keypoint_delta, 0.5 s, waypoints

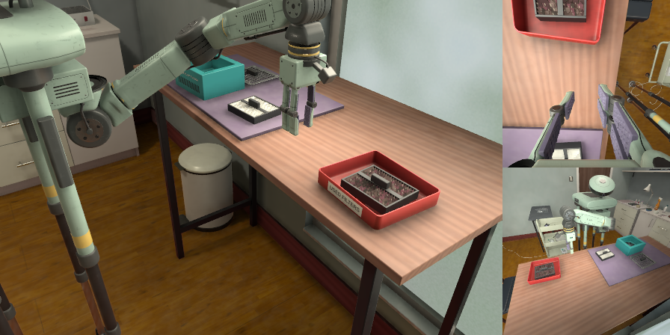R 102 406 822, 0 100 -1, -82 -1 -58, 40. Base. Camera 509, -1 54 84, 100 1 0

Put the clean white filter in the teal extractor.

R429499679497500502501500497
